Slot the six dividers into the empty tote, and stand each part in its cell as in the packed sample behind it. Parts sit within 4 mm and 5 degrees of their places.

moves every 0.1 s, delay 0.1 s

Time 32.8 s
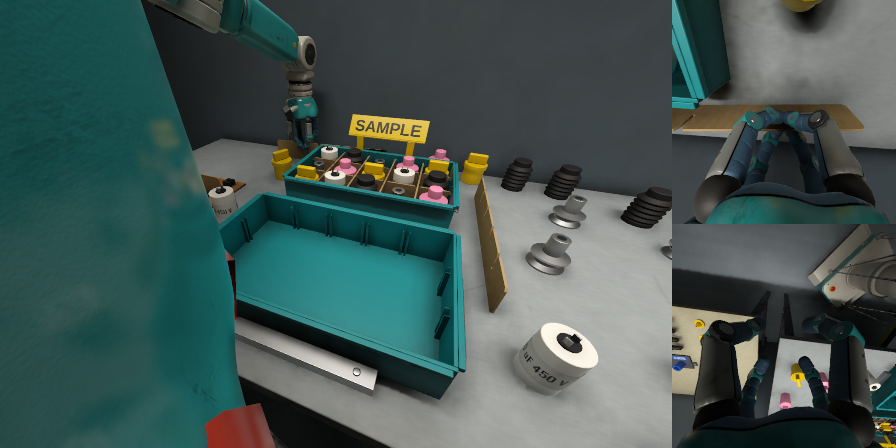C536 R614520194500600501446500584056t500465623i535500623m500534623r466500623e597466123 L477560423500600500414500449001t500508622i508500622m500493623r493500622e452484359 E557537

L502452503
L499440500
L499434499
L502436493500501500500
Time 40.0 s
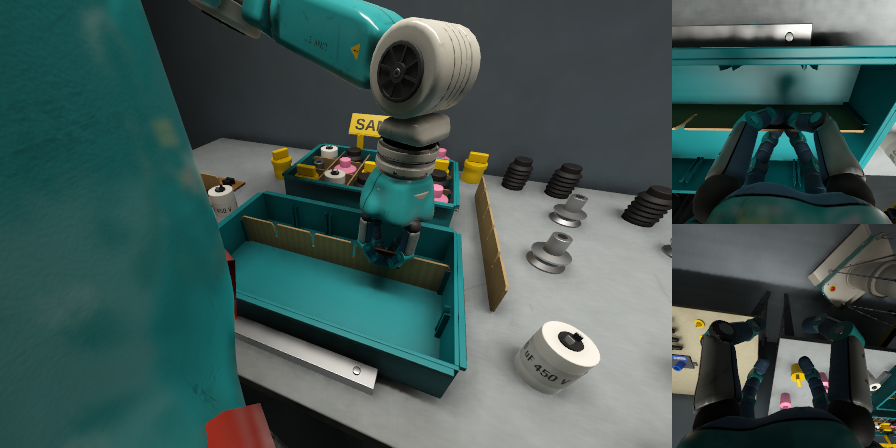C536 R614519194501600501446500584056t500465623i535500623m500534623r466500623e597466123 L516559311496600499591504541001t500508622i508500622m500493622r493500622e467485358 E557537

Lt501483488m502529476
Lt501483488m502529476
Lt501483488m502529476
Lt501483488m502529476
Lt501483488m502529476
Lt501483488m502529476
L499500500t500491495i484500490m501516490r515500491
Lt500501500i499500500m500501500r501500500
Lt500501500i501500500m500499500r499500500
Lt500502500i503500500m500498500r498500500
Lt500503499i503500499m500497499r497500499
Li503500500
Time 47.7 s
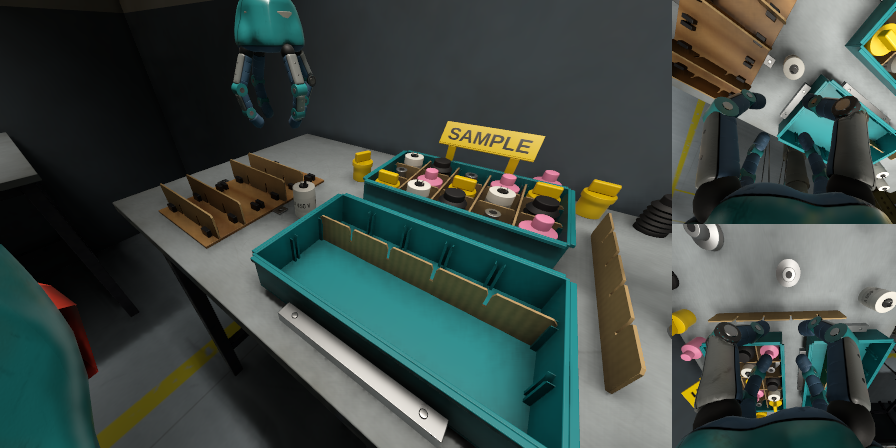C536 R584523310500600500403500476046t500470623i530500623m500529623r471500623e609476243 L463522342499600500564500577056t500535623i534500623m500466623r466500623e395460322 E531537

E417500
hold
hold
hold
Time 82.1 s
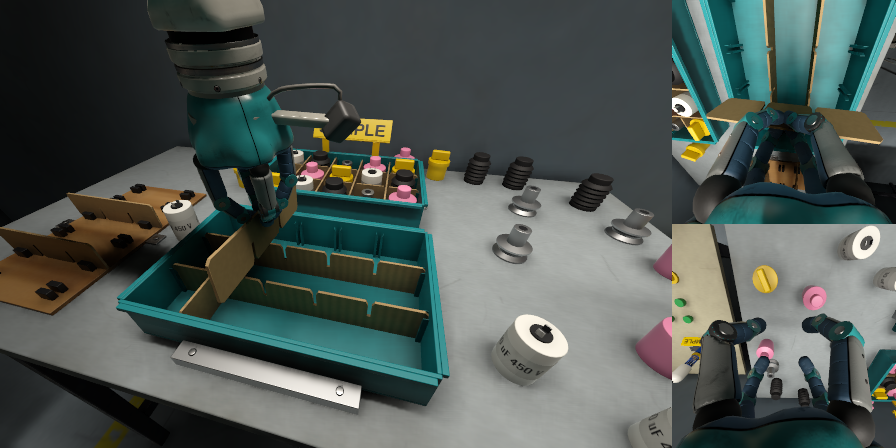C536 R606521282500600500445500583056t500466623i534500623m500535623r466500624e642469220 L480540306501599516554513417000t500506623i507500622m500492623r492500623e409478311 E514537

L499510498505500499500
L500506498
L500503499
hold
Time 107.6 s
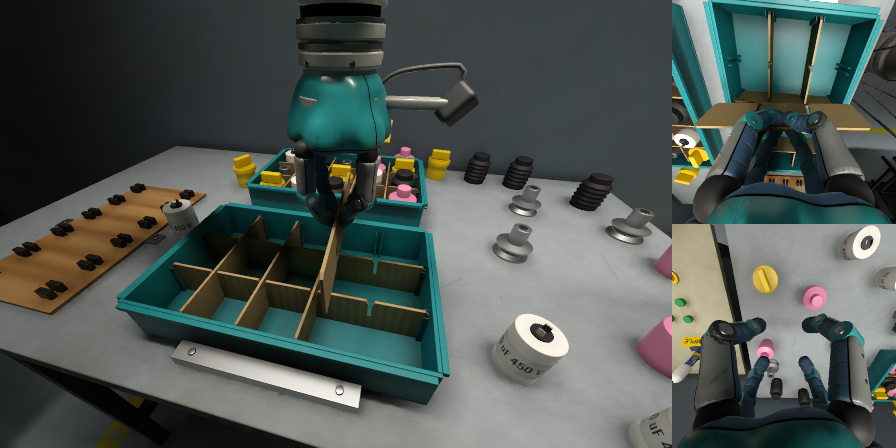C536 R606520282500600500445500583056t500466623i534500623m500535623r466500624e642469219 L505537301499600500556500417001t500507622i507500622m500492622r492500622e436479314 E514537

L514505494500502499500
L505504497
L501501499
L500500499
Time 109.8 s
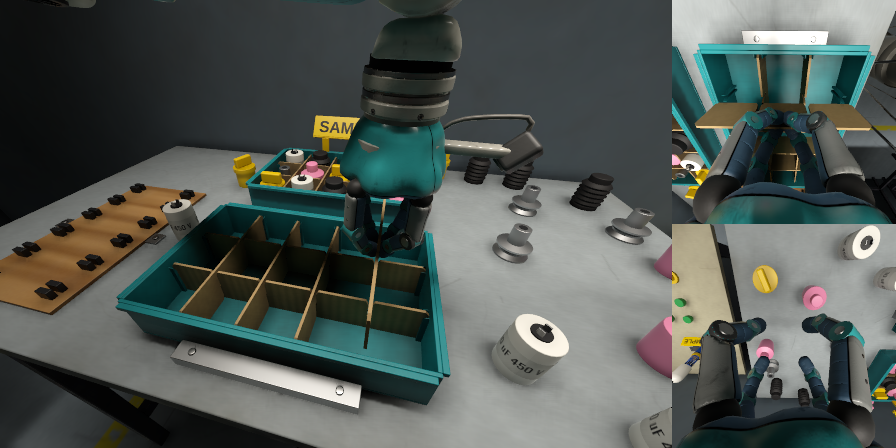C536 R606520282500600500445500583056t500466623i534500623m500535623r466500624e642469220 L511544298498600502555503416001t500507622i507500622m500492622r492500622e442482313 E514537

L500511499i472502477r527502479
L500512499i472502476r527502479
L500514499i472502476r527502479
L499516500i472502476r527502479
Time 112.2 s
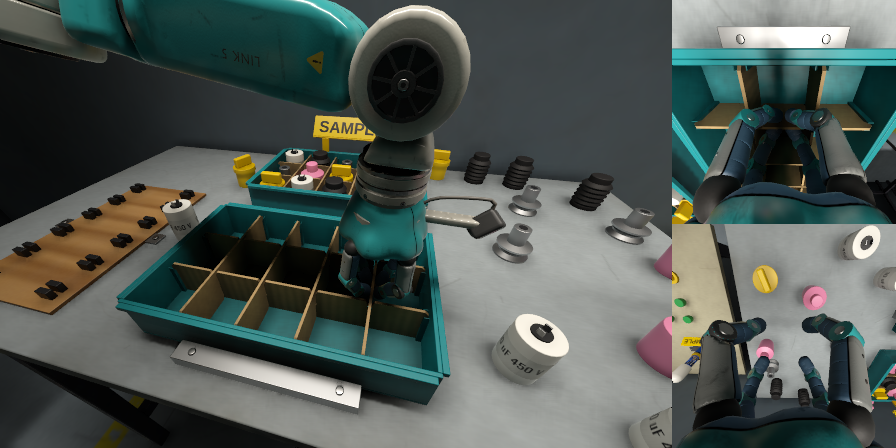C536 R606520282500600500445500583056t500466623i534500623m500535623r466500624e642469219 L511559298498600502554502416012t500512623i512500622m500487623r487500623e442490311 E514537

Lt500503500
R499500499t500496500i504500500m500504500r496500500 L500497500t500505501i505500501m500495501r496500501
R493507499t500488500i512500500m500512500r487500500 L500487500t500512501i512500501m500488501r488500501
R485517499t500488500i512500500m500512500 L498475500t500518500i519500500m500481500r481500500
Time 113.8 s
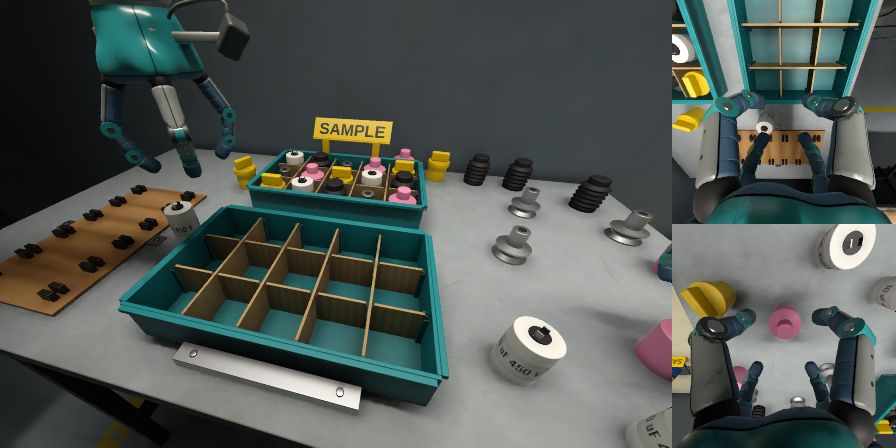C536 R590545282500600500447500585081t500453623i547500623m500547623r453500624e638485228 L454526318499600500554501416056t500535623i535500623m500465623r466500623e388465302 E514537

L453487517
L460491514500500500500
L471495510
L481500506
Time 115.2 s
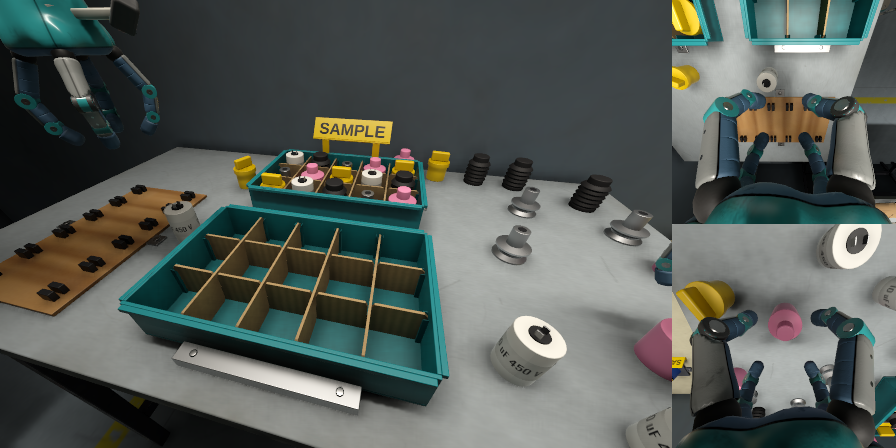C536 R590549283500600500447500585068t500460623i541500623m500541624r459500624e638487229 L432522326500600500554500416056t500535623i535500623m500465623r466500623e372459287 E514537

R499516500t500512500i488500500m500488500r512500500
R499511499t500512500i488500500m500487500r513500500
R500507499t500512500i488500500m500487500r513500500
R500503499t500512500i488500500m500487500r513500500
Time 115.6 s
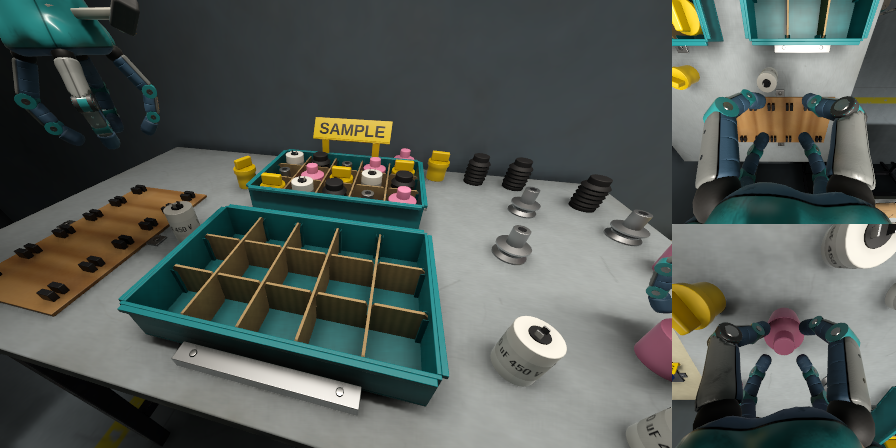C536 R590555283500600500447500585038t500475623i527500623m500527624r473500624e637491229 L432522326500600500554500416056t500535623i535500623m500465623r466500623e372459287 E514537

Rt500512500i487500500m500486499r514500499
Rt500506500i489500500m500493499r507500499
Rt500505499i494500499m500493499r507500499
R500497500t500504498i495500497m500494497r505500498
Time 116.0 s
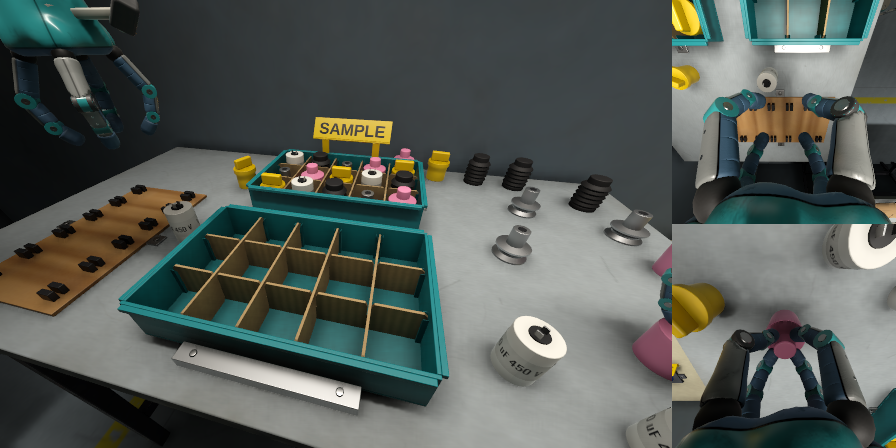C536 R590555283500600500447500585021t500484624i518500624m500518624r483500624e637491229 L432522326500600500554500416056t500535623i535500623m500465623r466500623e372459287 E514537

R500489500t500509495i488500493m500486493r512500494
R498477500t500514492i481500489m500480488r518500489
R490465499t500515492i480500489m500479488r519500489
R479459499t500510495i486500493m500485492r513500493
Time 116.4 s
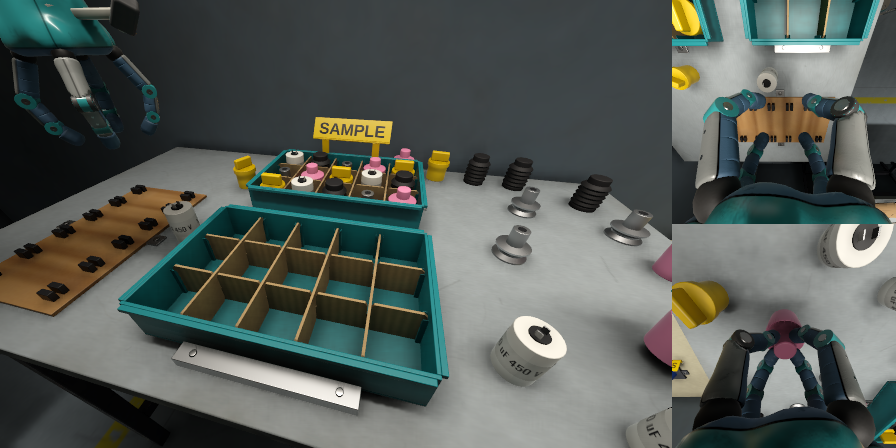C536 R588546283500600500447500585018t500485623i517500623m500516623r485500623e637487230 L432522326500600500554500416056t500535623i535500623m500465623r466500623e372459287 E514537

R461466499m500485493r512500494
R445477500 L499499500
R437485500
R436490499
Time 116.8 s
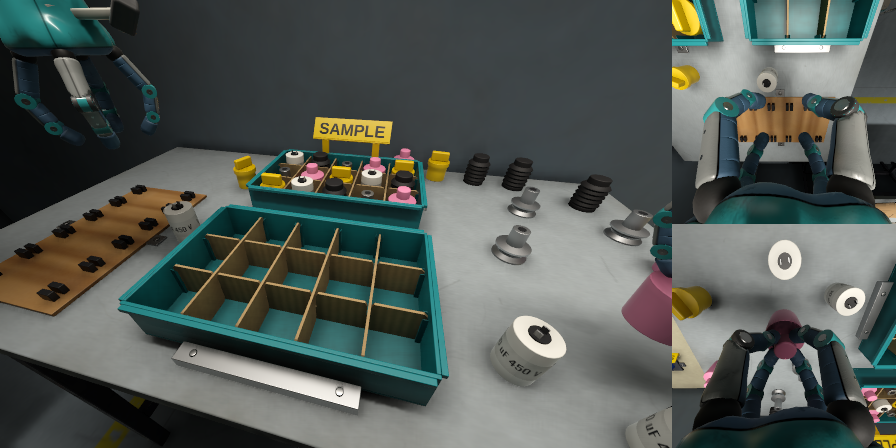C536 R567536283500600500447500585018t500485623i517500623m500517623r485500623e629488245 L432522326500600500554500416056t500535623i535500623m500465623r466500623e372459287 E514537

R436493498
R436493499e452503546
R436494499e450491544
R438496499e449492537
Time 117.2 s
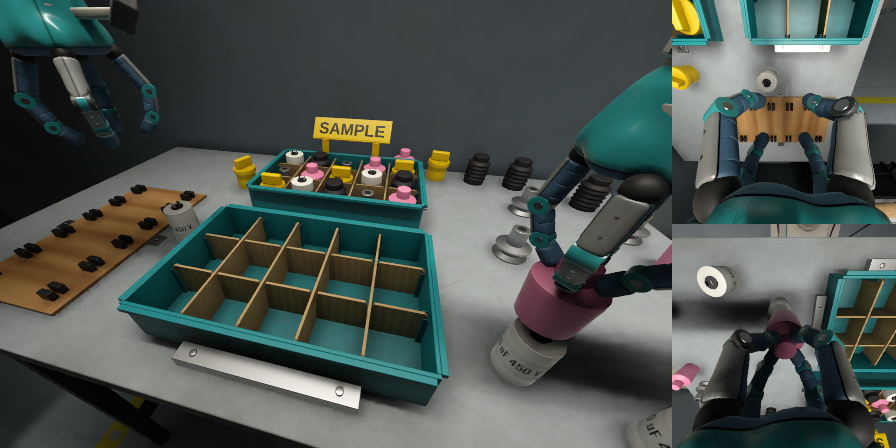C536 R539533282500600500447500585018t500485623i517500623m500517623r485500623e609489265 L432522326500600500554500416056t500535623i535500623m500465623r466500623e372459287 E514537

R445498499e452497528
R454500498e458502519
R466503499
R477505499
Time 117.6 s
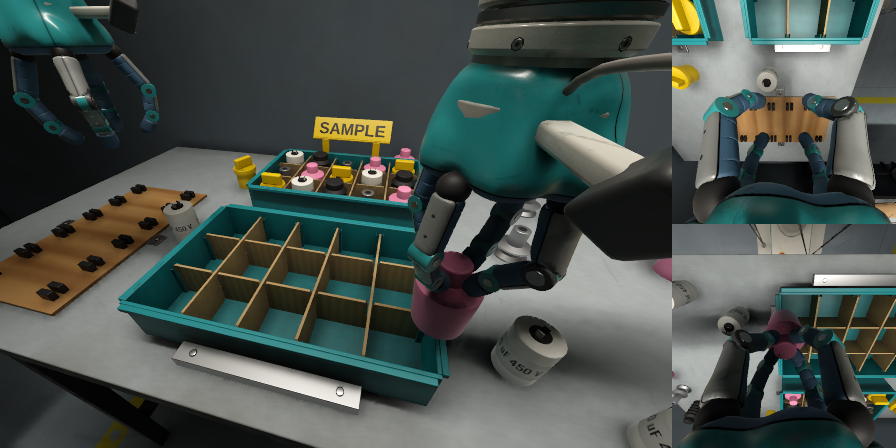C536 R519534282500600500447500585018t500485623i517500623m500517623r485500623e590489274 L432522326500600500554500416056t500535623i535500623m500465623r466500623e372459287 E514537

R487504499
R494502499
R499501500
R500500499
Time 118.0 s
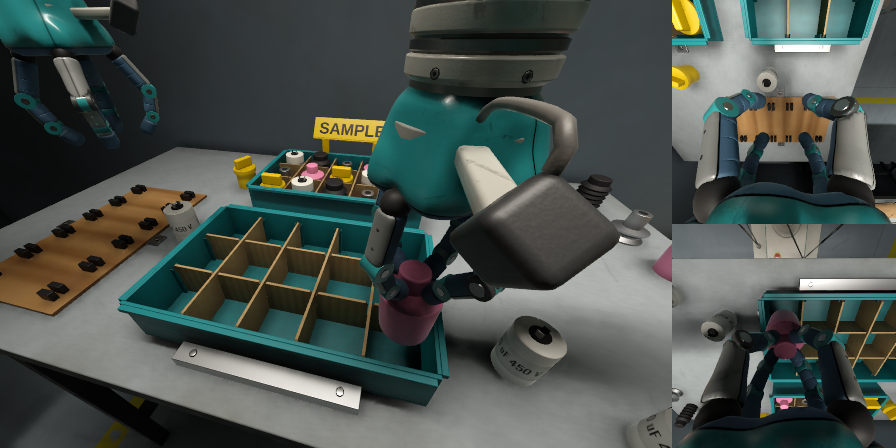C536 R516536282500600500447500585018t500485623i517500623m500517623r485500623e587490275 L432522326500600500554500416056t500535623i535500623m500465623r466500623e372459287 E514537

hold
hold
hold
R500511500
R501524500501500501500
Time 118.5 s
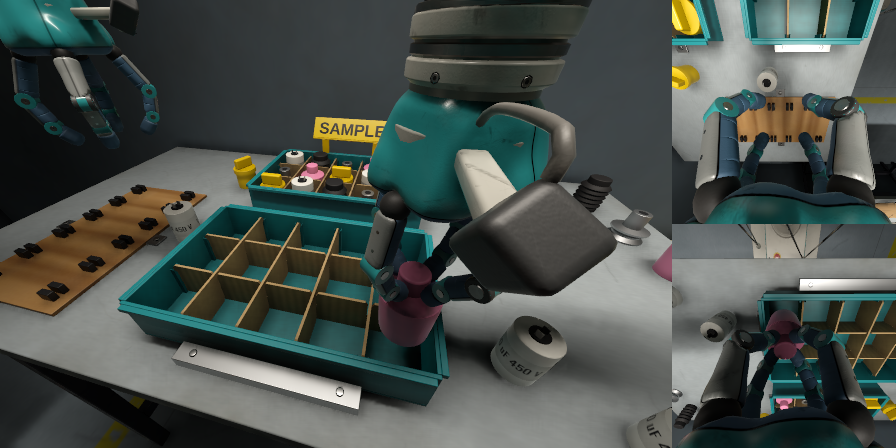C536 R516538282500600500447500585018t500485623i517500623m500517623r485500623e587491275 L432522326500600500554500416056t500535623i535500623m500465623r466500623e372459287 E514537

R501533499
R500534499
R500526499
R500516499
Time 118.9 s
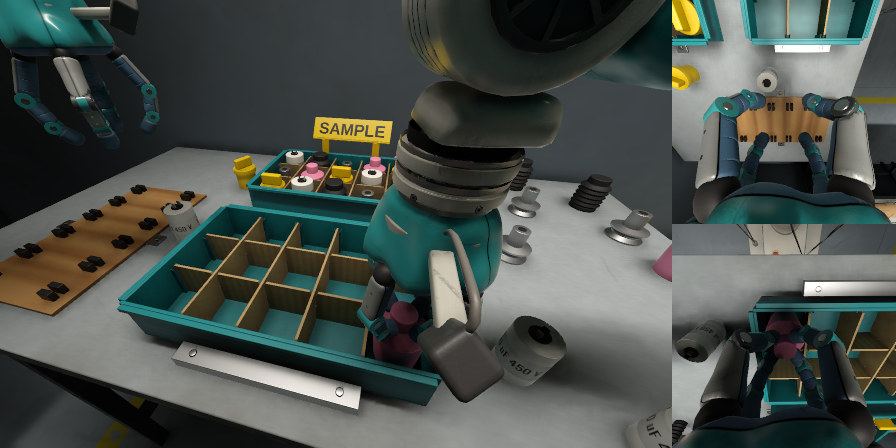C536 R516551282499600501447499585018t500485623i517500623m500517623r485500623e588498272 L432522326500600500554500416056t500535623i535500623m500465623r466500623e372459287 E514537

R500507499
hold
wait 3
R500499499t500505498i493500497m500492497r506500498
R500500499t500501500i499500500m500499500r501500500
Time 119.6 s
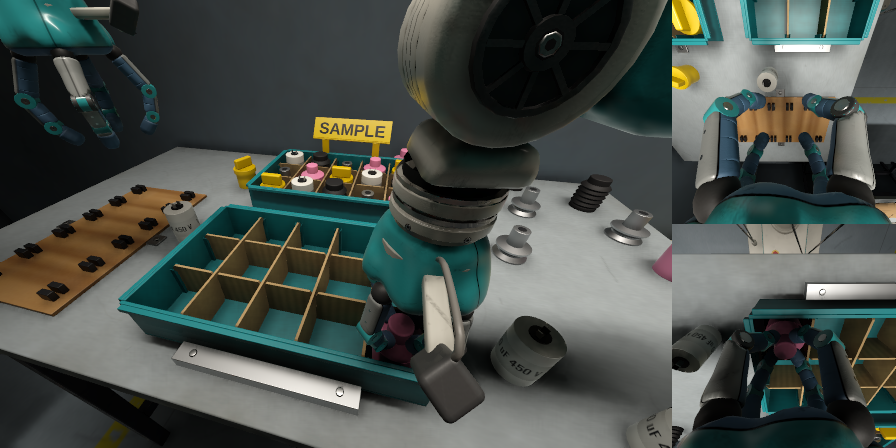C536 R516553282499600501447499585019t500485623i517500623m500517623r485500623e588499272 L432522326500600500554500416056t500535623i535500623m500465623r466500623e372459287 E514537

R500501499t500499500i501500500m500501500r499500500
Rt500497500i503500500m500503500r498500500
Rt500496499i504500499m500503499r496500499
Rm500503499
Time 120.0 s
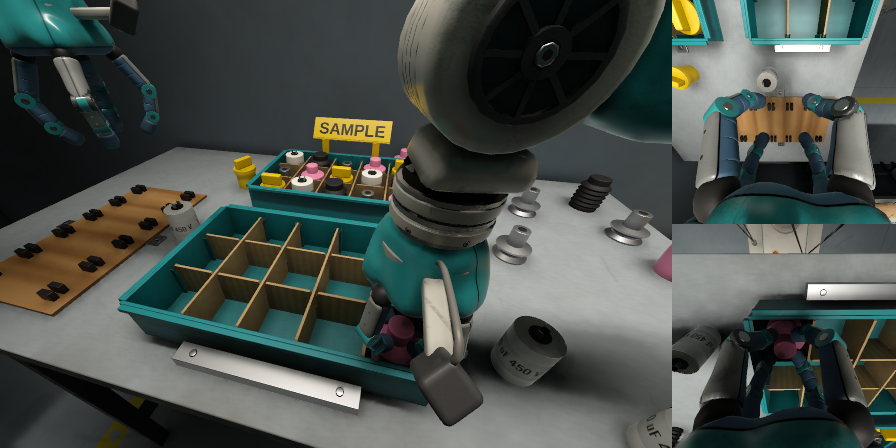C536 R516554282499600501447499585024t500482623i519500623m500519624r483500623e588500271 L432522326500600500554500416056t500535623i535500623m500465623r466500623e372459287 E514537

Rt500497500i502500500r497500500
hold
R500497499t500495500i504500500m500504500r495500500
R502487499t500487500i512500500m500513500r487500500
R508477499500499500500t500480500i520500500m500520500r479500500
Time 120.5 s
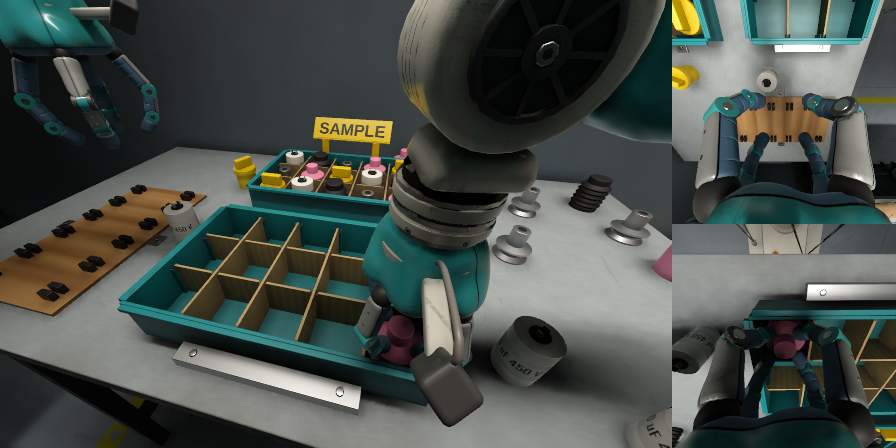C536 R516553282499600501447499585033t500476623i523500623m500523623r478500623e588499272 L432522326500600500554500416056t500535623i535500623m500465623r466500623e372459287 E514537

R526474496500497500500t500479500i521500500m500521500r478500500
R545477493500495500500m500515500
R558483491500493500500
R563490491500492499500t500498500
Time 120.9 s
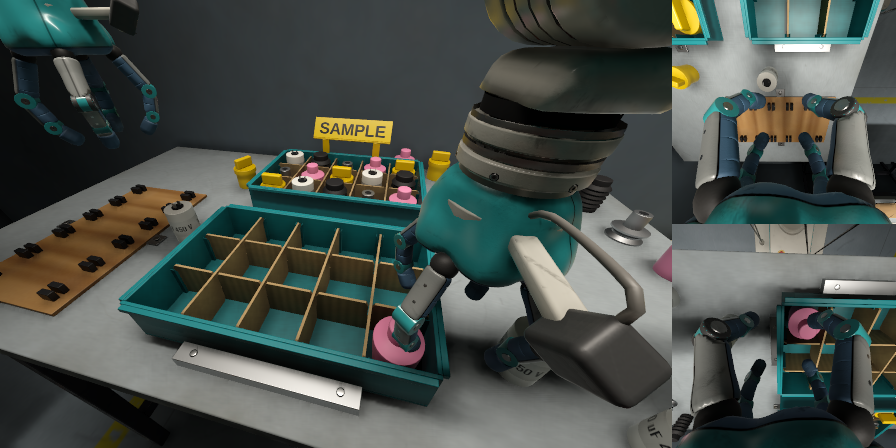C536 R530543280499600501442499582077t500454623i544500623m500544623r456500623e605492266 L432522326500600500554500416056t500535623i535500623m500465623r466500623e372459287 E514537

R564495490500491499500
R564497490499491500500
R564498490499491500500
R565498491500491499500
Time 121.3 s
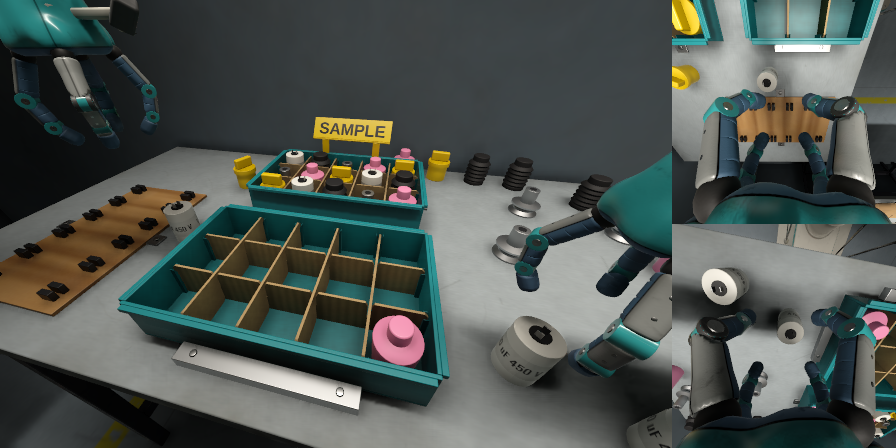C536 R558542276499600500432499573080t500453623i546500623m500546623r454500623e628485248 L432522326500600500554500416056t500535623i535500623m500465623r466500623e372459287 E514537

R565498491500491499500
R564498490500491499500
R564499490500491500500
R563500491500491500500
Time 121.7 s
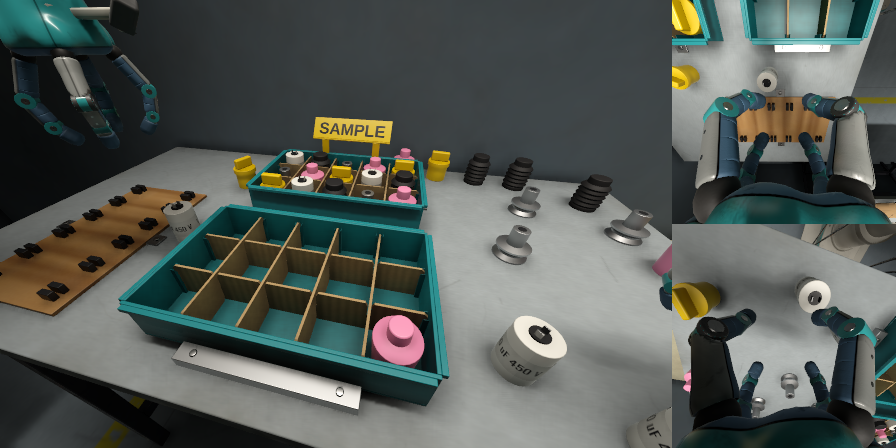C536 R585541273500600500423499564080t500453623i546500623m500546623r454500623e641474224 L432522326500600500554500416056t500535623i535500623m500465623r466500623e372459287 E514537

R557501492500492499500
R547503493500493499500
R535505494
R525506496500498500500
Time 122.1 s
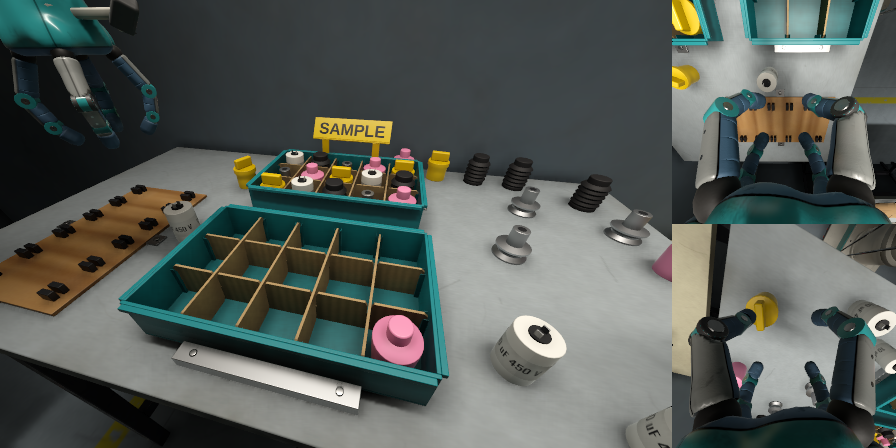C536 R608543270500600501417500555080t500453623i546500623m500546623r454500623e644467209 L432522326500600500554500416056t500535623i535500623m500465623r466500623e372459287 E514537

R514506497
R506504499
hold
hold
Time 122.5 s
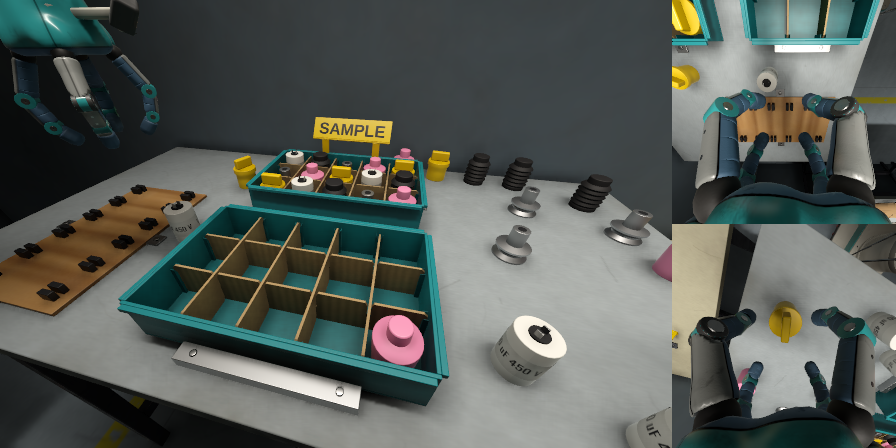C536 R614545269500600500416500554080t500453623i546500623m500546623r454500623e644467208 L432522326500600500554500416056t500535623i535500623m500465623r466500623e372459287 E514537

R499499499
hold
hold
R498506498500504500500t500509500i491500500m500492500r509500500
R497513497500508500500t500512500i488500500m500488500r512500500
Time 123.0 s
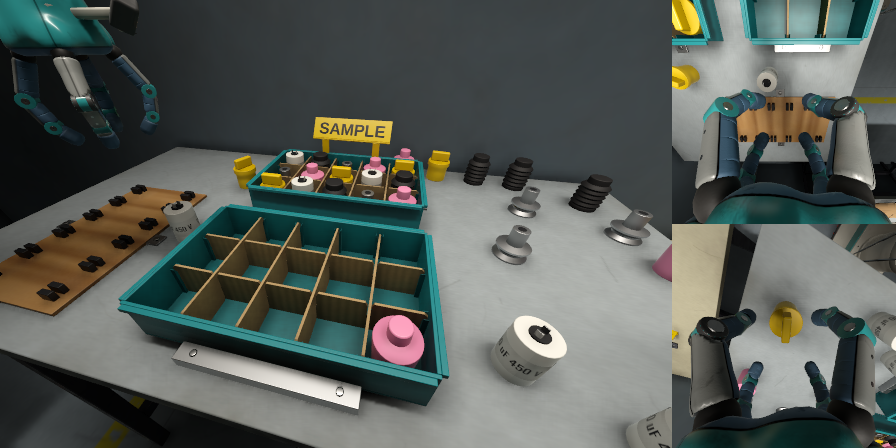C536 R613546269500600500417500556077t500455623i545500623m500545623r455500623e644468208 L432522326500600500554500416056t500535623i535500623m500465623r466500623e372459287 E514537

R498517498500506500500t500512500i488500500m500488500r512500500
R499516499t500512500i488500500m500488500r512500500e500507505
R500512499t500512500i488500500m500488500r512500500
R500507500t500513500i488500500m500488500r512500500
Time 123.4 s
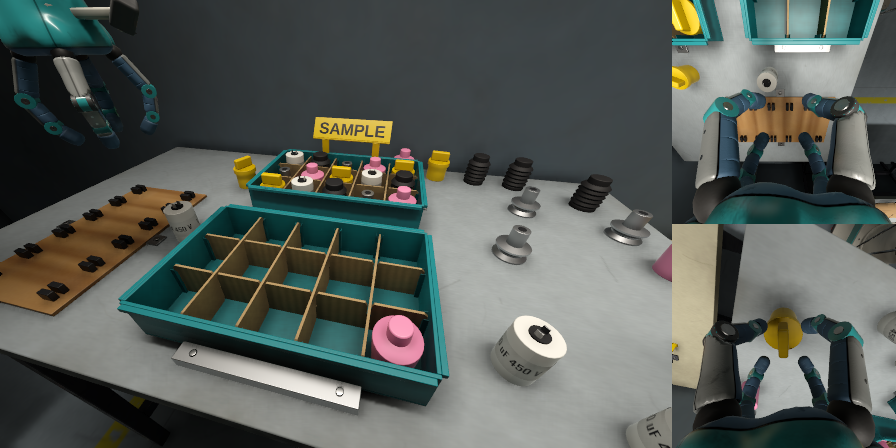C536 R613553268500600500420500560046t500471623i530500623m500530623r470500623e644471209 L432522326500600500554500416056t500535623i535500623m500465623r466500623e372459287 E514537

R500503499t500513500i488500500m500488500r512500500
Rt500512500i488500500m500487500r512500500
Rt500506500i489500500m500489500r511500500
Rt500505500i494500500m500494500r505500500
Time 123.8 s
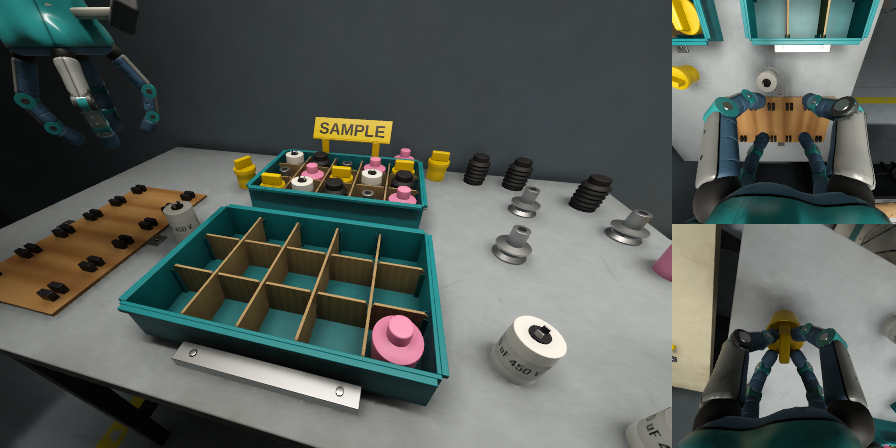C536 R613554268500600500420500560019t500485624i517500624m500517624r483500624e644472210 L432522326500600500554500416056t500535623i535500623m500465623r466500623e372459287 E514537

R499497500t500502499i498500499m500498499r501500499
R497489501t500507496i491500495m500491495r508500495
R492479504500499500500t500512494i483500491m500483491r516500492
R477474512500493500500t500515492i479500488m500479488r520500489
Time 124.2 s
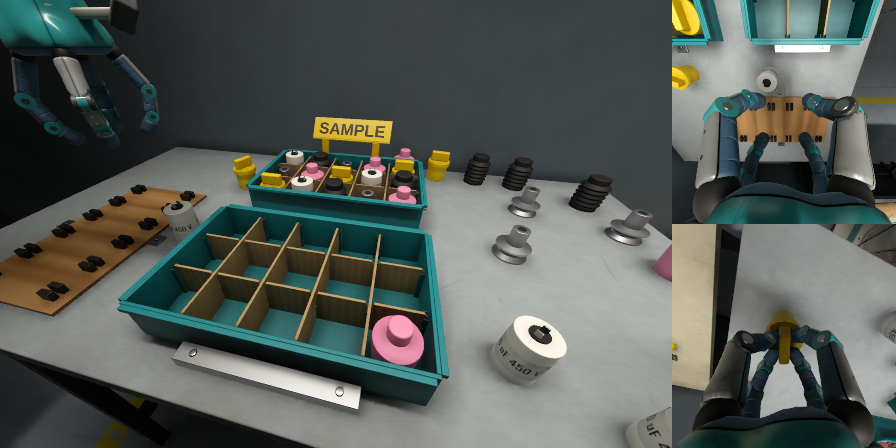C536 R611550269500600500420500560015t500486623i516500623m500515623r485500622e644470210 L432522326500600500554500416056t500535623i535500623m500465623r466500623e372459287 E514537

R460474520500487500500m500481489r518500490
R449478526500481500500
R444483528500477500500
R442487528500475500500e478515558
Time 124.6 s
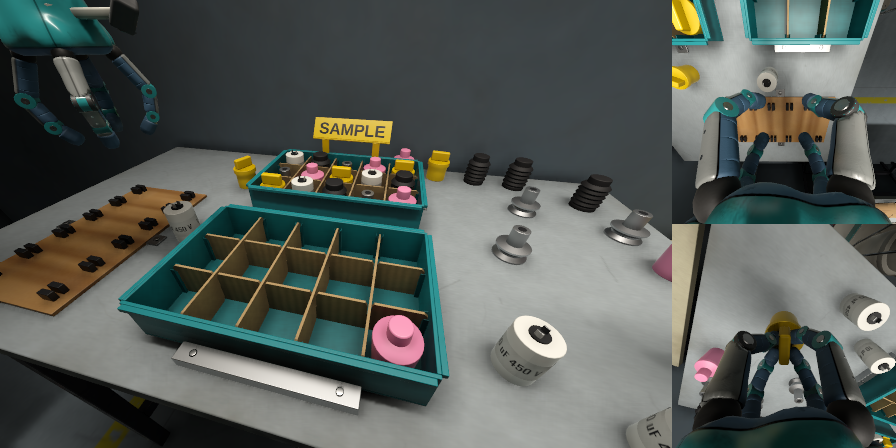C536 R591541279500600500407500537014t500487623i515500623m500514623r486500622e640475227 L432522326500600500554500416056t500535623i535500623m500465623r466500623e372459287 E514537

R441489529500475500500e473510559
R441490529500475500500
R441491529500475500500
R441490529501475501500
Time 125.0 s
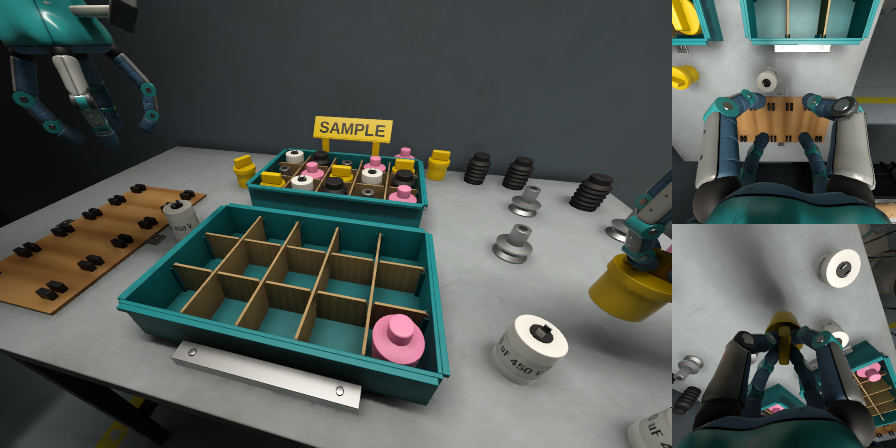C536 R566537292500600500400500500014t500487623i515500623m500514623r486500622e626479252 L432522326500600500554500416056t500535623i535500623m500465623r466500623e372459287 E514537

R441491529501475501500
R441491528500475500500
R442492528500476500500
R448494525501479500500
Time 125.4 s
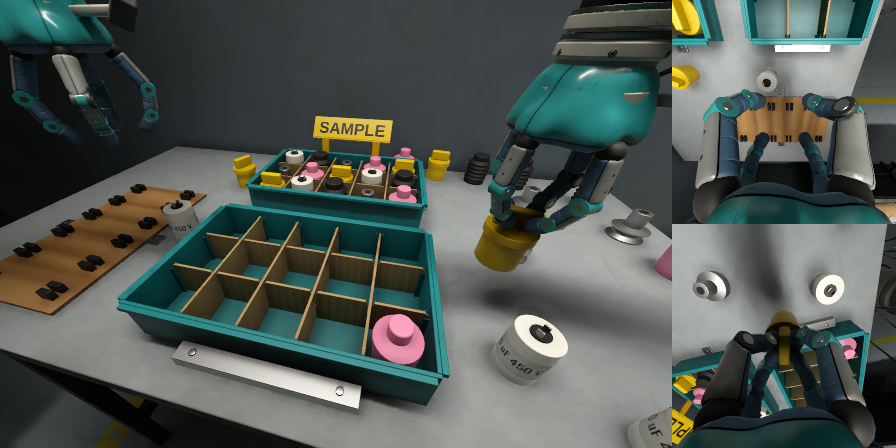C536 R540534305500600500407500463014t500487623i515500623m500514623r486500622e604479270 L432522326500600500554500416056t500535623i535500623m500465623r466500623e372459287 E514537

R455497521501483500500
R465500516501489500500
R475503512500494501500
R486504507
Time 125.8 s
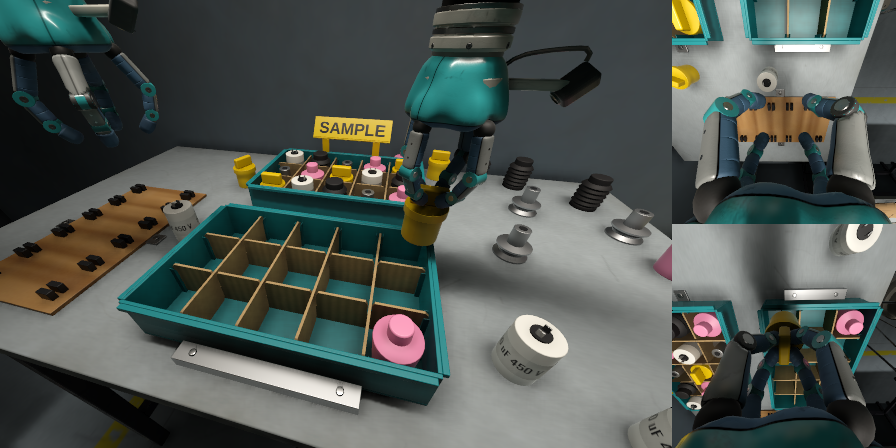C536 R525534313500600500415500447014t500487623i515500623m500514623r486500622e588479277 L432522326500600500554500416056t500535623i535500623m500465623r466500623e372459287 E514537

R495503502
R499501500
hold
R500499499
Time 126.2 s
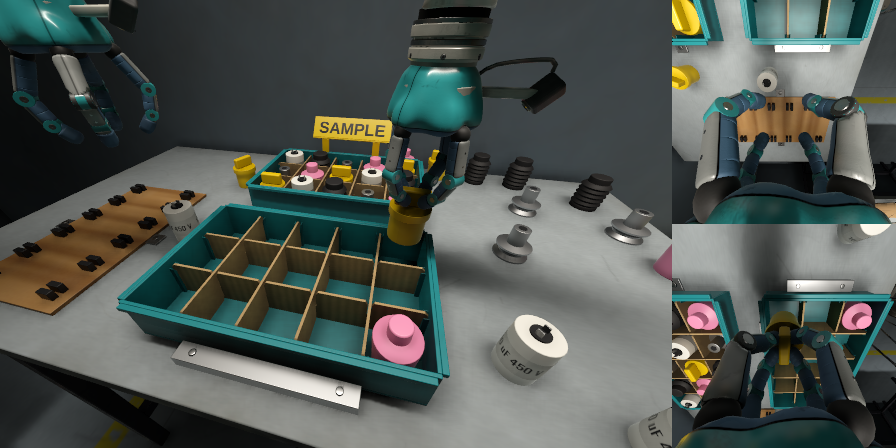C536 R523535313500600500415500447014t500487623i515500623m500514623r486500622e586480278 L432522326500600500554500416056t500535623i535500623m500465623r466500623e372459287 E514537

hold
hold
Ri480499489m501482490r517499491
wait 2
R499510499500500499500
R499523498
R499532498
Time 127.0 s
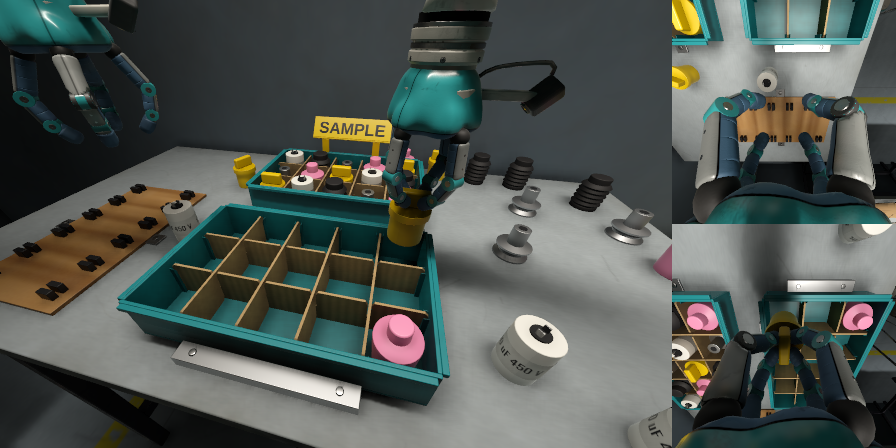C536 R523539313501600500415500447014t500487623i515500623m500514623r486500622e585483277 L432522326500600500554500416056t500535623i535500623m500465623r466500623e372459287 E514537

R500533499
R500525499
R500515499t500514492i480499489m501482490r517499491
R500506499i480499489m501482490r517499491
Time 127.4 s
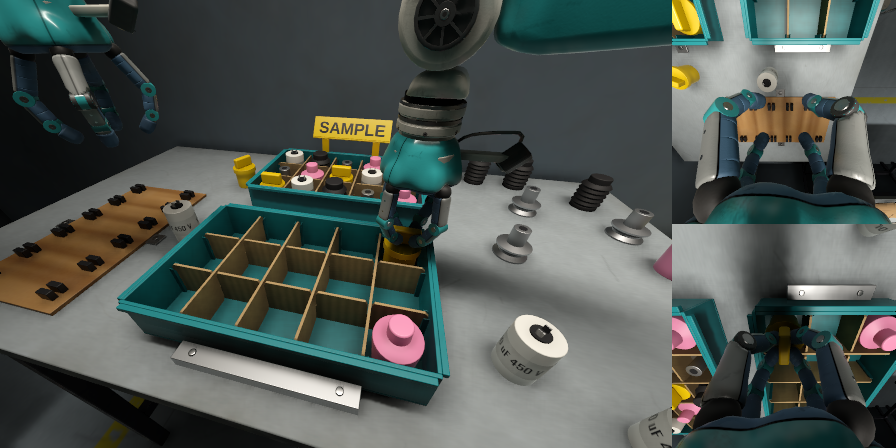C536 R523551313501600500415500447014t500487623i515500623m500514623r486500622e584489276 L432522326500600500554500416056t500535623i535500623m500465623r466500623e372459287 E514537

Ri480499489m501482490r517499491
Ri480499489m501482490r517499491
Ri480499489m501482490r517499491
Ri480499489m501482490r517499491
Ri480499489m501482490r517499491
Ri480499489m501482490r517499491
Ri480499489m501482490r517499491
